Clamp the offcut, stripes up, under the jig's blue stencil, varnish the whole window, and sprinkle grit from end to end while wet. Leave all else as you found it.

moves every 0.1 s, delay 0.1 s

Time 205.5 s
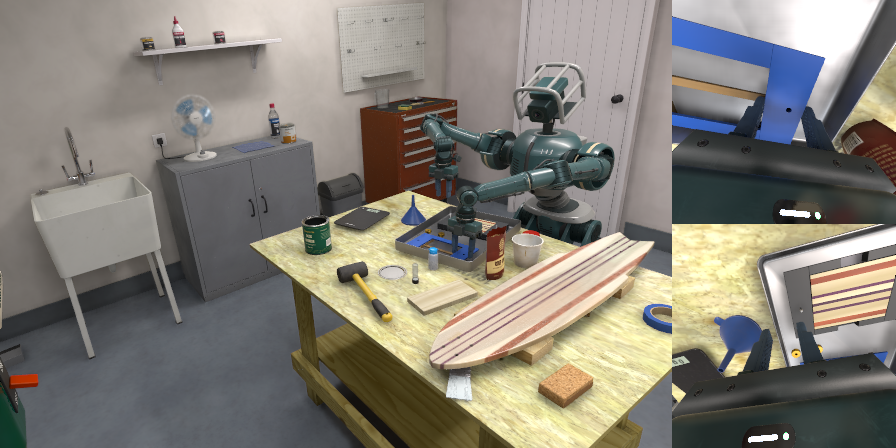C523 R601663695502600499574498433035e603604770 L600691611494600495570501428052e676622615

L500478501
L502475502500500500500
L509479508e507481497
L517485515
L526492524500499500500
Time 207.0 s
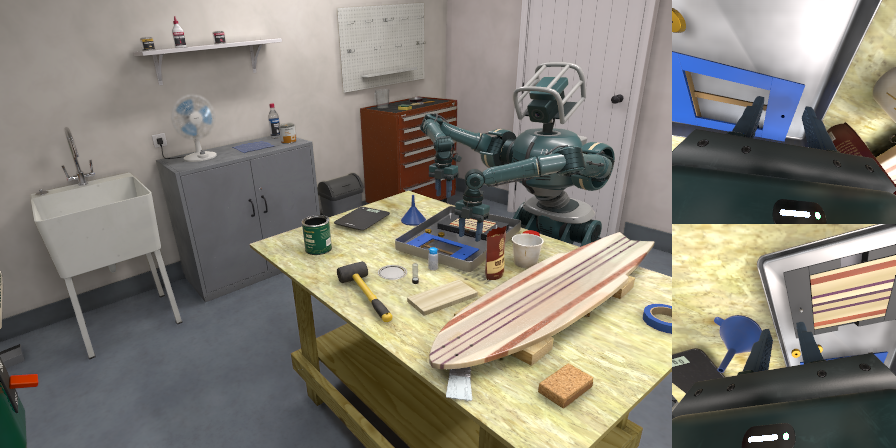C523 R601663695502600498574498433035e603604770 L607680619494600495570501429059e683611611

L483515485500501499500
L486514487500501499500
L492514492
L496514496
L498512499
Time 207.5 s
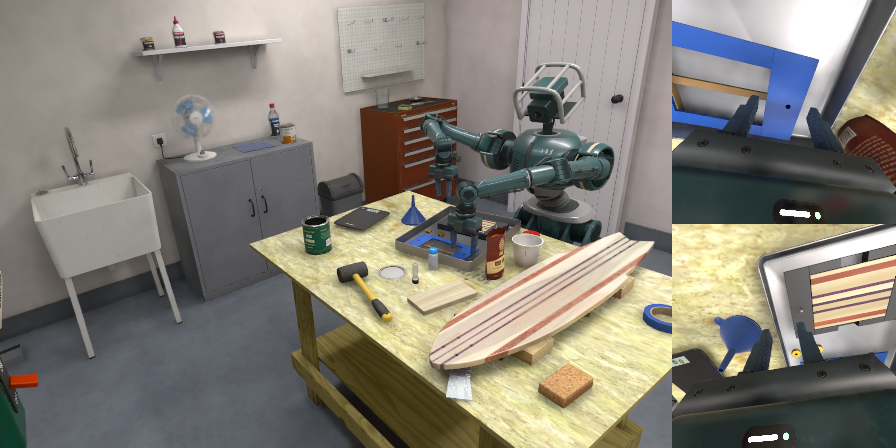C523 R601663695502600499574498433035e603604770 L600688611496600497569500428068e676621616

L500511500
hold
hold
hold
L500500500
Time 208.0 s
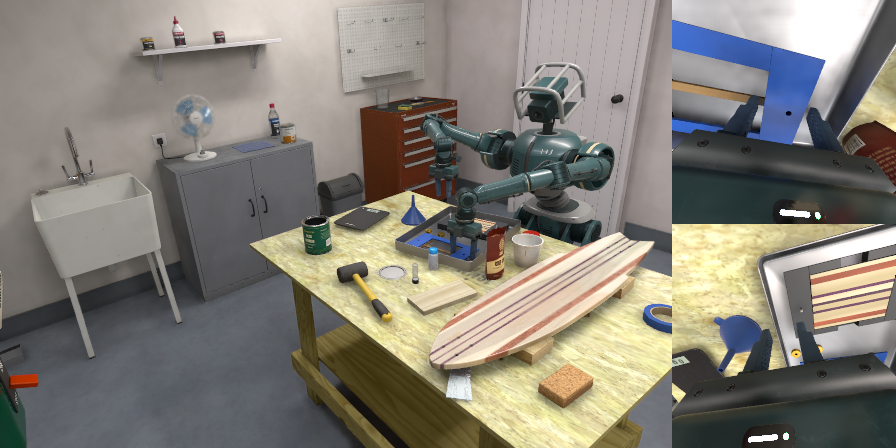C523 R601663695502600498574498433035e603604770 L600692611496600496569500428068e676623616

L500500500500500500472
hold
hold
hold
hold
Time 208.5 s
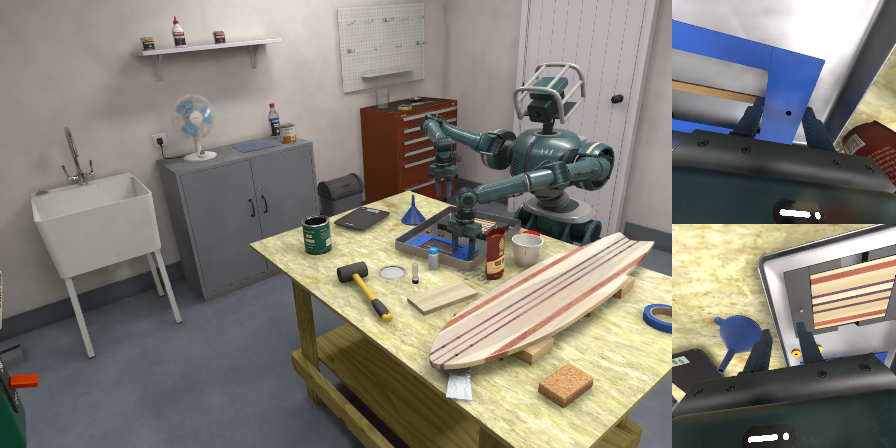C523 R601663695502600499574498433035e603604770 L600692611496600496569500428052e676623616

hold
L499494500
L500487500
L500481500
L501479501
L503480503
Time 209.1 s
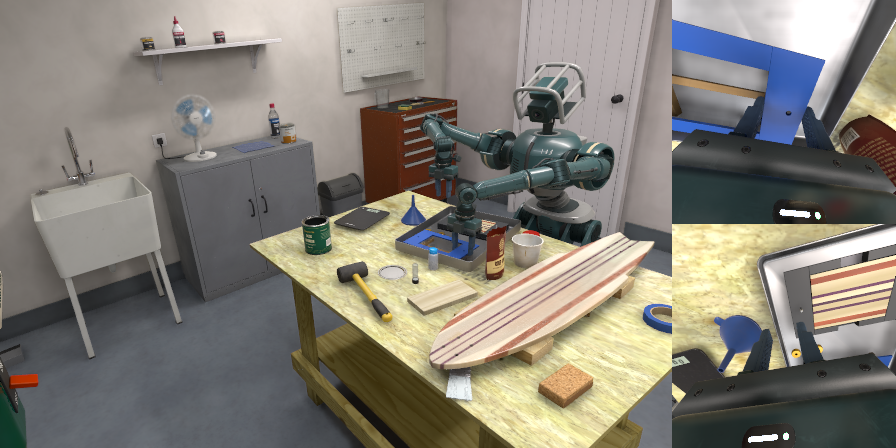C523 R601663695502600499574498433035e603604770 L600687611496600496569500428052e676621616

L507482507
L516488515
L525494523501499500500e518478486
L530497528501498500500
L533499530
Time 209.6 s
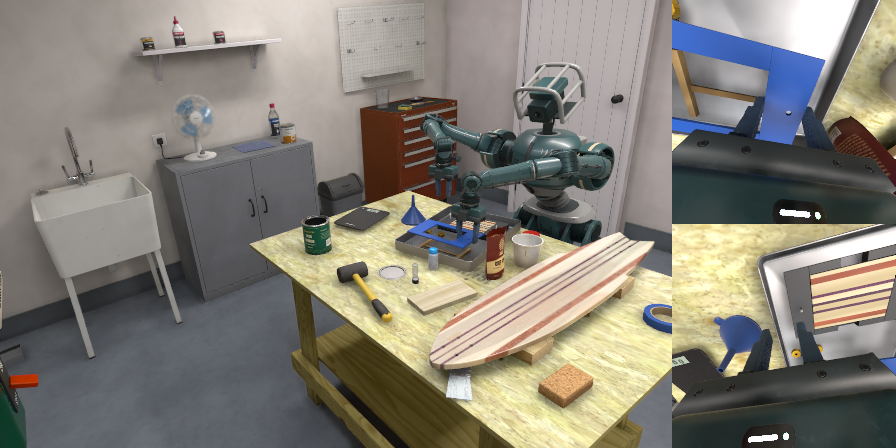C523 R601663695502600499574498433035e603604770 L606679618496600496569500428052e682612612

L533499531500499500500
L533499531500499500500
L533499531501499499500
L532499531501498499500e510485500
L533499531e509484503
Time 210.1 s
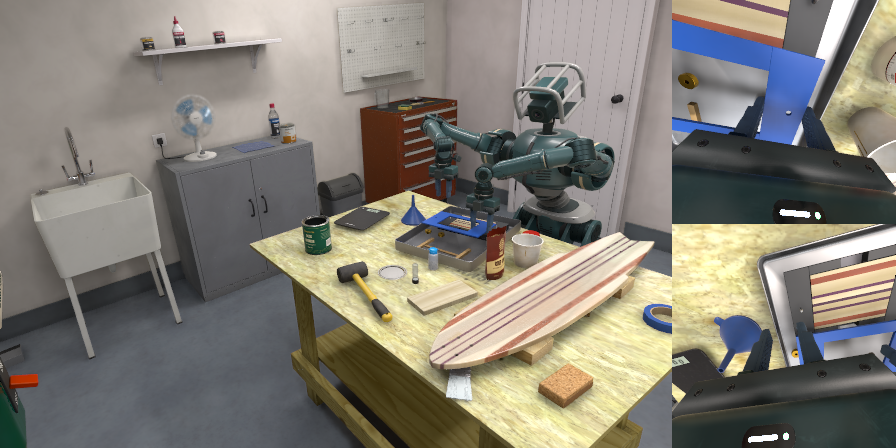C523 R601663695502600498574498433035e603604770 L624679636496600496571500430052e691603608

L533500531500499500500e508486503
L531500529e506488503
L527501525501499500500e503490504
L517506516e500496503
L507510507e497502501
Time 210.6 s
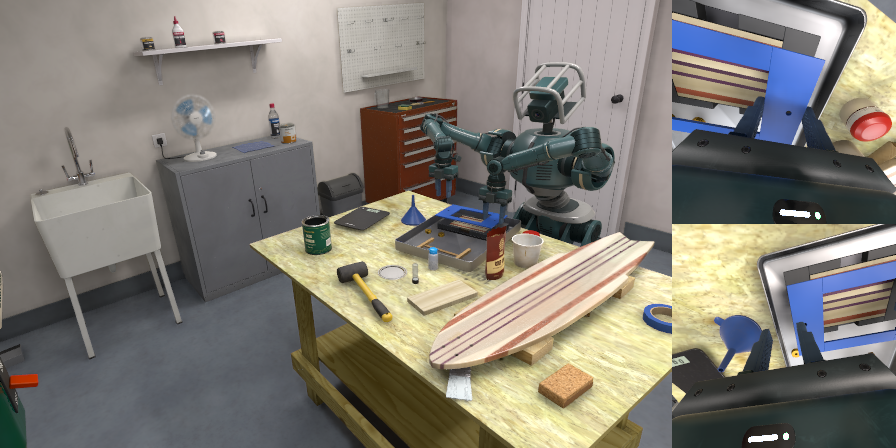C523 R601663695502600498574498433035e603604770 L640679653496600496573500432052e695595610

L502507502e498503500
Le499502500
hold
hold
hold
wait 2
